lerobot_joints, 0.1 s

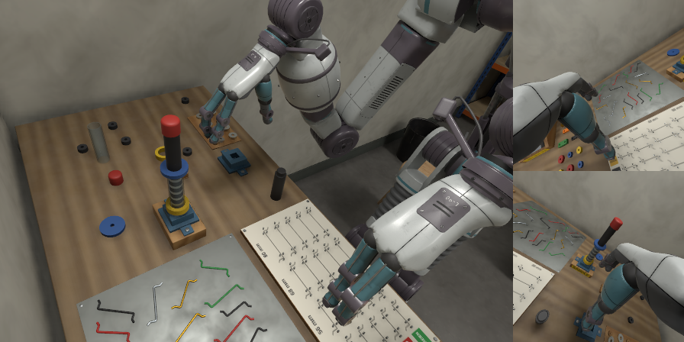R joints 28 9 9 137 13 -115 0, 535 -275 205, 0 0 -100, 100 0 0, 119, tips 21 -14 152, 30 130 154, 6 130 155. L joints 65 47 -49 132 41 -100 62, 584 143 256, 0 0 -100, -100 0 0, 119, tips 21 13 152, 30 -130 154, 6 -130 154. Torso joints 539. Base. Camera 874 216 644, -46 -56 -69, -83 55 11
{"right_j1.pos": 28.1, "right_j2.pos": 8.7, "right_j3.pos": 9.1, "right_j4.pos": 136.9, "right_j5.pos": 12.6, "right_j6.pos": -115.1, "right_j7.pos": 0.2, "right_grip.pos": 100, "right_thumb_x.pos": 21.3, "right_thumb_y.pos": -13.5, "right_thumb_z.pos": 151.9, "right_index_x.pos": 30.0, "right_index_y.pos": 129.5, "right_index_z.pos": 153.6, "right_middle_x.pos": 5.7, "right_middle_y.pos": 130.2, "right_middle_z.pos": 154.5, "left_j1.pos": 65.1, "left_j2.pos": 46.9, "left_j3.pos": -49.2, "left_j4.pos": 131.8, "left_j5.pos": 41.4, "left_j6.pos": -99.5, "left_j7.pos": 62.1, "left_grip.pos": 100, "left_thumb_x.pos": 21.3, "left_thumb_y.pos": 13.5, "left_thumb_z.pos": 151.9, "left_index_x.pos": 29.9, "left_index_y.pos": -129.6, "left_index_z.pos": 153.6, "left_middle_x.pos": 5.8, "left_middle_y.pos": -130.1, "left_middle_z.pos": 154.5, "t1.pos": 538.8, "forward.pos": 0.0, "left.pos": 0.0, "turn_left.pos": 0.0}

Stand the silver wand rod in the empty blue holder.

{"right_j1.pos": 28.5, "right_j2.pos": 9.8, "right_j3.pos": 12.1, "right_j4.pos": 134.4, "right_j5.pos": 19.1, "right_j6.pos": -114.6, "right_j7.pos": 1.9, "right_grip.pos": 100, "right_thumb_x.pos": 21.3, "right_thumb_y.pos": -11.0, "right_thumb_z.pos": 152.4, "right_index_x.pos": 30.0, "right_index_y.pos": 127.0, "right_index_z.pos": 154.1, "right_middle_x.pos": 5.7, "right_middle_y.pos": 127.2, "right_middle_z.pos": 154.5, "left_j1.pos": 65.2, "left_j2.pos": 46.6, "left_j3.pos": -49.3, "left_j4.pos": 131.7, "left_j5.pos": 41.3, "left_j6.pos": -99.7, "left_j7.pos": 62.2, "left_grip.pos": 100, "left_thumb_x.pos": 21.3, "left_thumb_y.pos": 13.5, "left_thumb_z.pos": 151.9, "left_index_x.pos": 29.9, "left_index_y.pos": -129.6, "left_index_z.pos": 153.6, "left_middle_x.pos": 5.8, "left_middle_y.pos": -130.1, "left_middle_z.pos": 154.5, "t1.pos": 538.7, "forward.pos": 0.0, "left.pos": 0.1, "turn_left.pos": 0.0}
